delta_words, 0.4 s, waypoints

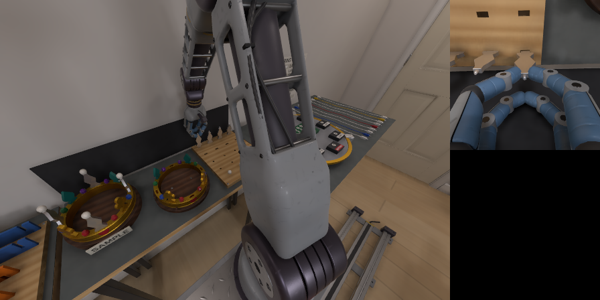R -139 403 602, -10 99 13, -79 0 -61, 6, tips 18 -11 146, 18 11 146, -18 5 145, -18 -6 145. Camera 487, 0 65 76, 100 0 0

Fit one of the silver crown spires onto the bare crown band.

R left 65 up 37 near 109 tipaway 0 close 6t500513494i500481491m500482491r500517492
